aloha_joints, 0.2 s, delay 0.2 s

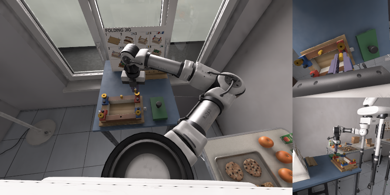R joints 51 90 -85 123 -88 95 -105, 638 70 140, 1 -1 -100, -4 -100 1, 14. Torso joints 631. Base. Head 1 55. Camera 242 1 632, 58 1 -82, 2 -100 0
[0.890, 1.565, -1.478, 2.151, -1.538, 1.661, -1.840, 0.12, 0.631, 0.000, 0.000, 0.000, 0.022, 0.958]

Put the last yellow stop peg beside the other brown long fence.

[0.770, 1.564, -1.497, 2.386, -1.521, 1.635, -1.605, 0.00, 0.631, 0.000, 0.000, 0.000, 0.023, 0.958]
